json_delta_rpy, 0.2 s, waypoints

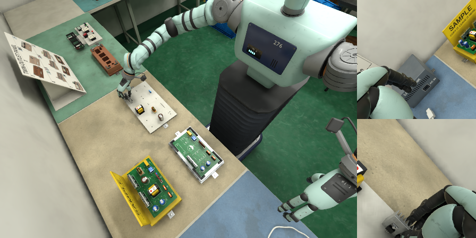R 557 -409 46, 4 0 -100, 100 1 4, 8, tips 12 28 105, 18 48 106, 3 48 106. L 441 346 346, 0 0 -100, -100 0 0, 81, tips 13 10 103, 18 -89 104, 3 -90 105. Base. Camera 645 225 767, -26 -41 -87, -78 62 -7

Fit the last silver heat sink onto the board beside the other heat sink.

{"right": {"position": {"x": 0.0, "y": -0.1, "z": -0.7}, "grip": 0.00, "thumb": {"thumb_x": 1.0, "thumb_y": 11.0, "thumb_z": -4.0}, "index": {"index_x": 0.0, "index_y": -7.0, "index_z": -3.0}, "middle": {"middle_x": 0.0, "middle_y": -1.0, "middle_z": -2.0}}, "left": {"position": {"x": 0.2, "y": -0.1, "z": -0.1}}, "base": {"forward": 0.0, "left": 0.1, "turn_left": 0.0}}
